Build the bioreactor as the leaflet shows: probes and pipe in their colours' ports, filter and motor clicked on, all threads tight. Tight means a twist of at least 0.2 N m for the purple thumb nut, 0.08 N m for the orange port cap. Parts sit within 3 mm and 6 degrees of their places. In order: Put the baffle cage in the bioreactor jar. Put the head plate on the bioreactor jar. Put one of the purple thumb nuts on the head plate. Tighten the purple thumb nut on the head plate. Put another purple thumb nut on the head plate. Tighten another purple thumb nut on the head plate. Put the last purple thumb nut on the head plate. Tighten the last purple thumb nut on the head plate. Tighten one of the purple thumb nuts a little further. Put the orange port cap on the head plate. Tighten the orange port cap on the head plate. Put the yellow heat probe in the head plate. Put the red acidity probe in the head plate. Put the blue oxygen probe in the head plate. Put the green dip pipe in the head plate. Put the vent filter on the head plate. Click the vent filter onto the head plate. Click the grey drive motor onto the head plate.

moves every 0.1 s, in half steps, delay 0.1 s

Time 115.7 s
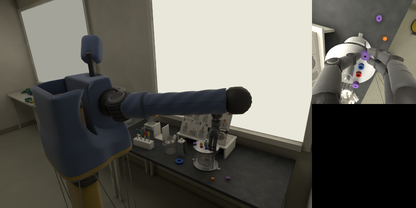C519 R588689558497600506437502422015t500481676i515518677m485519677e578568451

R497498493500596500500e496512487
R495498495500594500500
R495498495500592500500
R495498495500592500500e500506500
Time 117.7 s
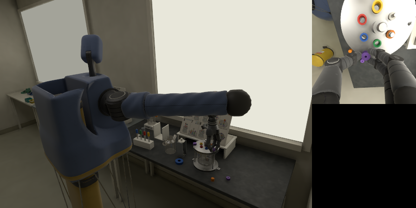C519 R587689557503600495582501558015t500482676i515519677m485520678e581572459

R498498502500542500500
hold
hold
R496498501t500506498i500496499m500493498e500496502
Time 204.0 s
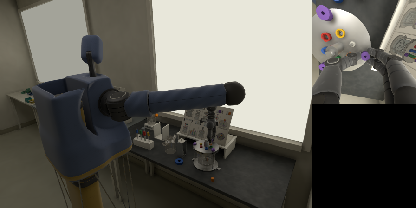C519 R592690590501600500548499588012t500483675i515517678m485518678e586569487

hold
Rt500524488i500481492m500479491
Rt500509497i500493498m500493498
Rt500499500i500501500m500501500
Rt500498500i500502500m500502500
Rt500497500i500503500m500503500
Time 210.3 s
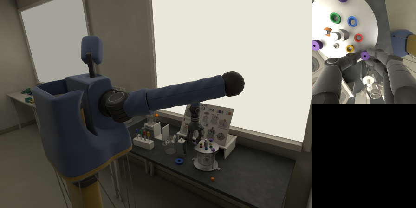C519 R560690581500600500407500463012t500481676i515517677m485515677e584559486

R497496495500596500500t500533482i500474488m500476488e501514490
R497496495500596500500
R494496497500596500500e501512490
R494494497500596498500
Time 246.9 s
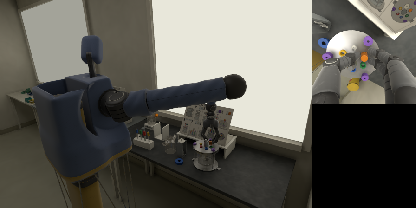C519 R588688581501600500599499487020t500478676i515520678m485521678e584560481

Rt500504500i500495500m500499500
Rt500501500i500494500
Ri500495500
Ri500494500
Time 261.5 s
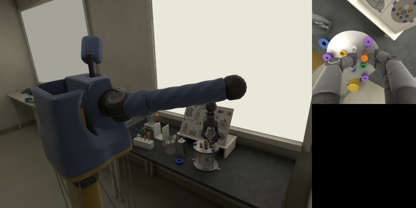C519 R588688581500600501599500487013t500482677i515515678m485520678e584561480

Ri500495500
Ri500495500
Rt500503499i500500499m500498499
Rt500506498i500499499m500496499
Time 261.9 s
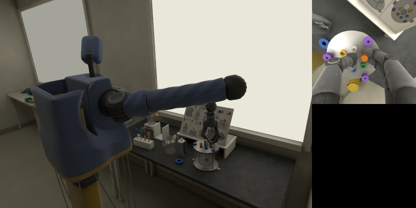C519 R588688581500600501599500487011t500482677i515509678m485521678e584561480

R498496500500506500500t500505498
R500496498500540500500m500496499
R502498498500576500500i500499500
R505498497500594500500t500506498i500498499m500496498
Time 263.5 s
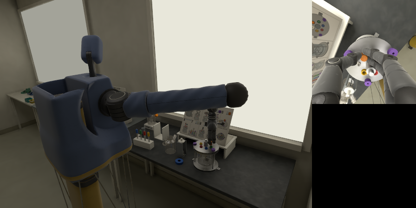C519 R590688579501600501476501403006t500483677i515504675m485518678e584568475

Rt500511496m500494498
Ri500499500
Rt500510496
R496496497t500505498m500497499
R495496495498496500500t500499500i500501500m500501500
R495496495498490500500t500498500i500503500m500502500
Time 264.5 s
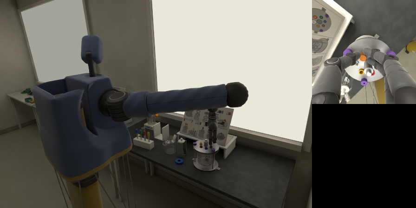C519 R590687578501600501499501400014t500478677i515508675m485522678e584567476

R495494509500404500500m500497500e500484514
R495496507500404500500t500501500i500504501e499486506
R493500505500402500500i500509502e500494510
R493500505500400500500i500510502
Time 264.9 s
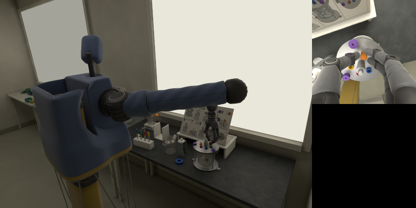C519 R590686580501600500557500418015t500477676i515510676m485520678e584564478

R491502505500400500500e500490510
R490504502500406500500i500505501e499490508
R491502503500442500500m500501500
R496498501500478500500
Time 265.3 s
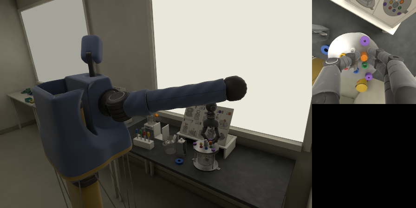C519 R589687581501600500597499477019t500478676i515519678m485520678e584561480

R498496500
hold
hold
hold
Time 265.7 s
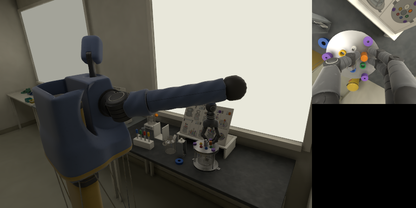C519 R589688581501600500599499487020t500478676i515520678m485521678e584561480

Rt500505500i500496500m500496500
hold
Ri500495500m500496500
Rt500499500i500495500m500501500
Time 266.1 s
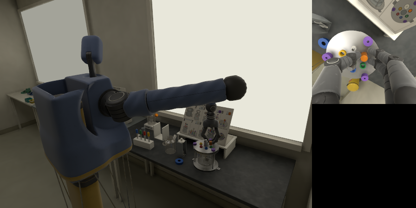C519 R589688581501600500599499487015t500481677i515518678m485519678e584561480

Ri500496500
Ri500495500
Ri500495500
Ri500495500
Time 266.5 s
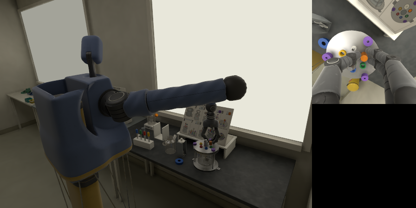C519 R589688581501600500599499487014t500480677i515513678m485520678e584561480

Ri500495500
Rt500504499i500499499m500497499
Rt500508497i500497498m500494498
Rt500511496i500495497m500491497
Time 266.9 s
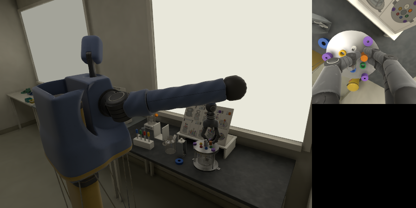C519 R589688581501600500599499487011t500480677i515508678m485520678e584561480

R498496500500522500500m500492498
R502496498500560500500
R505496497500588500500
R505496495500596500500e501514492
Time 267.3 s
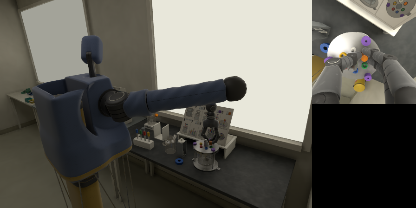C519 R589688581500600500591500459006t500483676i515503675m485519678e584564479

R503496494500598500500
R501496492500598500500
R501498490500598498500m500492497e500516488
R500498490500598498500e500512490
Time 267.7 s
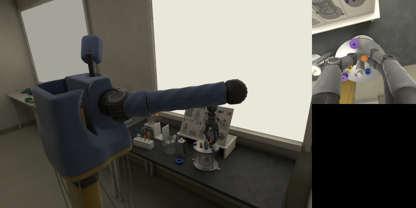C519 R590688580500600501548501412006t500483676i515503675m485519678e584566478

R498496490500596500500e500514490
R495496491500582500500
R495496493498546500500m500493498
R497498495498514500500
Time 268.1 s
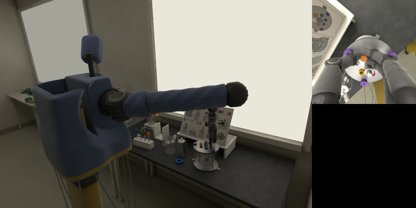C519 R591688579501600501482501402006t500482676i515503675m485518678e584568476

Rt500510496
hold
R498496500500500500500
hold
hold
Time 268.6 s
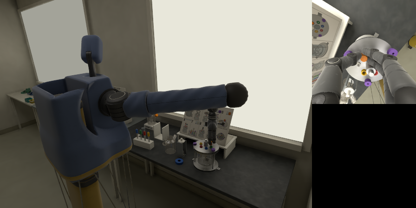C519 R591688579501600501475501403006t500483676i515503675m485518678e584568476

Rt500509497
Rt500506498m500495498
R494496497500498500500t500502499m500498499
R494496497500494500500t500499500i500501500m500501500
R496494497500486500500t500498500i500503500m500502500
R496492499500472500500t500497499i500504500m500504500
R495490505500442500500t500498499i500504500
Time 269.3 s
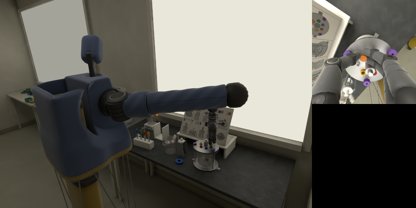C519 R591687578500600501480501402009t500480677i515504675m485519678e584568475

R495490507500416500500t500498499m500501500e500488512
R495492509500404500500t500499500m500499500e500482512
R495494509500402500500t500501500i500510502
R493498505500400500500i500511502
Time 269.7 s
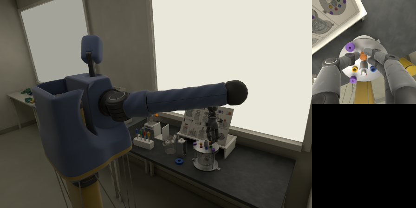C519 R590686580500600501534501406015t500477676i515507675m485521678e584565477

R491500505500400500500i500511502
R491502505500400498500t500500501e500490512
R489504504500402498500i500503501e500488514
R491502503500426500500e500494510
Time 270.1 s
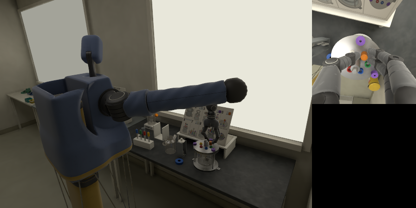C519 R589687581501600500589500455019t500479676i515519677m485521678e584563479

R494500501500466500500
R498498500500492500500
hold
Rt500501500m500499500
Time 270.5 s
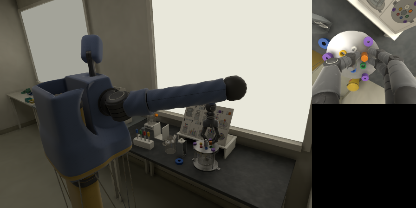C519 R589688581501600500599499487020t500478677i515520678m485521678e584562481

R496496501t500506500i500496500m500495500
hold
Rt500506500i500495500m500499500
Rt500500499i500495500m500500499
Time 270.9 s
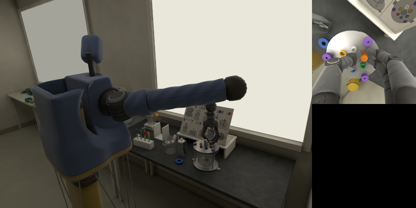C519 R588688581501600500599499487014t500482677i515518678m485519679e584562481

Rt500500499i500495500
Ri500495500
Ri500495500m500499500
Ri500495500
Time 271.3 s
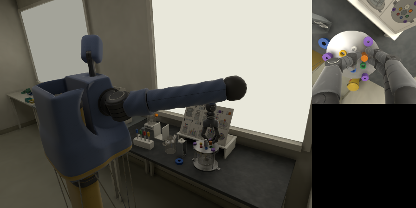C519 R588688581501600500599499487012t500481677i515512678m485520678e584562481

Ri500500499
Rt500505499i500499499m500496499
Rt500508497i500497498m500493498
Rt500510496i500495498m500492497
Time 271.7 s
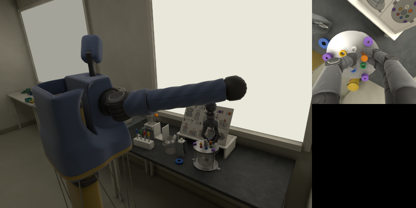C519 R588688581501600500599499487009t500483677i515509677m485520678e584562481

R498496500500526500500
R502496498500564500500i500496499m500492497
R505496497500590500500m500491497e501516492
R505496495500596500500
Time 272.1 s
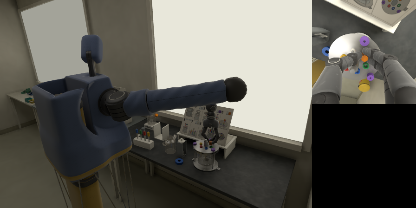C519 R589688581500600500590500457005t500484676i515504675m485519678e584563480

R503496492500598498500
R501496492500598498500e500516490
R500496490500598500500e499514492
R498496490500596500500e500516490
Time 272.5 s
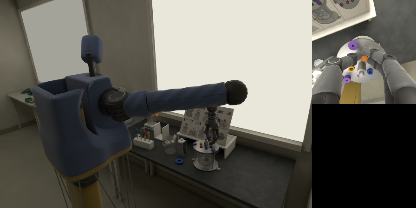C519 R590688580501600501539500408005t500483676i515503675m485519678e584566478

R498496490500598500500t500509497e500518490
R495496491500578500500m500493498e499512492
R495496493500542500500
hold
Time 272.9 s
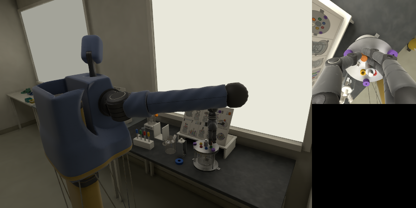C519 R591688579500600501478501403006t500483677i515503675m485518678e584568476

Rt500510496
hold
R496496499500500500500
hold
hold
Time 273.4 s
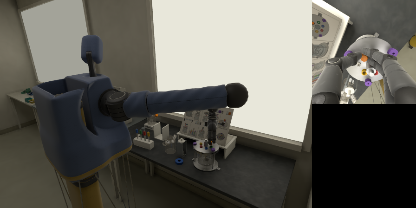C519 R591688579500600501475501403005t500483676i515503675m485519678e584569475

Rm500493497
Rt500506498m500495498
Rt500501500m500499500
R494496497498494500500t500499500i500501500m500501500
R494494497498484500500t500498500i500503500m500502500
R496492499500466500500t500497499i500504500m500504500
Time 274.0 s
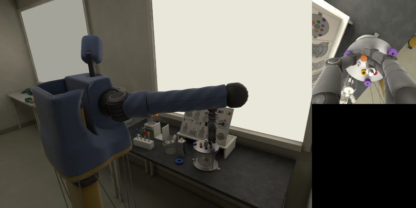C519 R591688579501600501478501403008t500481677i515503675m485519678e584568475

R495490503500438500500t500497499i500505500m500504500
R495490507500416500500m500501500e500486512
R495492509498404500500m500499500
R495494509500404500500t500501500i500509501m500498500
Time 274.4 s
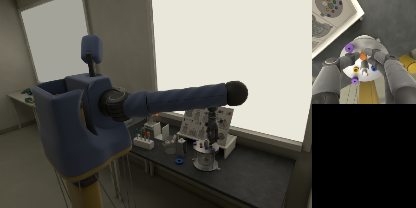C519 R590686579500600501526500404015t500477676i515508675m485522678e584566476

R493498505500402500500t500501500i500510502
R493500503500402500500i500510502e500490510
R491502503500400500500i500506502
R489504504500400500500
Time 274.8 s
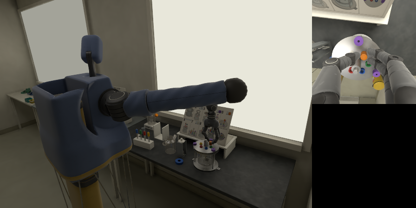C519 R589687581500600500584500446019t500478676i515518677m485521678e584564479

R491504503500426500500i500502501e499492506
R496498501500464500500e499494504
hold
hold
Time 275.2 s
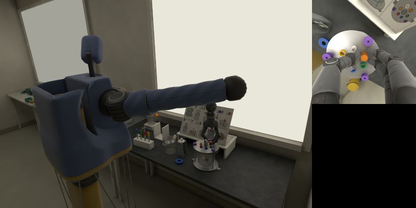C519 R588688581500600500599500487020t500478676i515520678m485521678e584562480

hold
hold
Rt500504500i500495500m500495500
hold
Rt500504500i500495500m500495500
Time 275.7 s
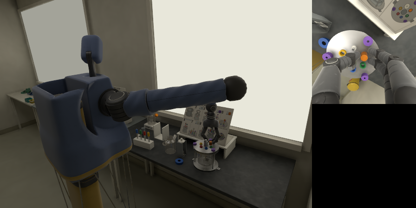C519 R589688581500600500599500487018t500479676i515520678m485520678e584562480

Rt500499500i500495500m500500499
Rt500499500i500495500m500500499
R496498501i500495500
Ri500495500
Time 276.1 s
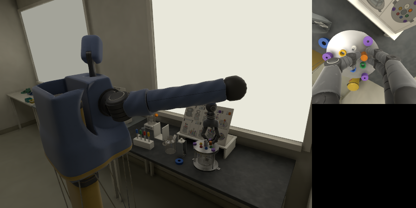C519 R589688581500600500599500487014t500480677i515513678m485519678e584562480

Rt500501500i500499500
Rt500504499i500498499m500497499
Rt500507497i500496497m500494498
R498496500500510500500i500496498
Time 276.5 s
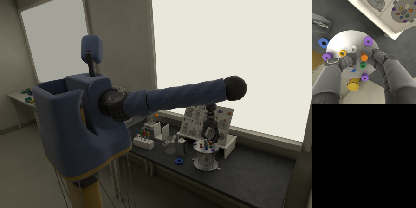C519 R588688581500600500599500487011t500481676i515509678m485519678e584562481

R500496498500544498500t500503499i500499500m500495499
R502496498500578498500
R505498497500596500500t500504499e501516492
R505498495500600500500t500505498i500499499m500494498
